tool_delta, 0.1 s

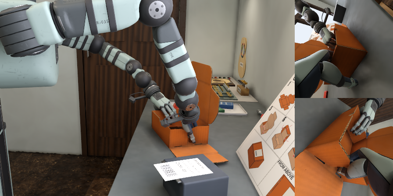R 156 374 897, 32 95 2, -3 -1 100, 0, tips 11 34 104, 16 43 105, 3 44 104, -10 43 101. L 82 364 1073, 41 91 -3, -36 20 91, 57, tips 13 -7 106, 18 -76 106, 4 -76 105, -10 -79 102. Base. Camera 390, 0 25 97, 100 -1 0

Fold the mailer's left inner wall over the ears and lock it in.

R507495514502502499500t507533481i500482491m501493497r501497499 L497500503502499502491t500494499i499506500m500504500r500502500
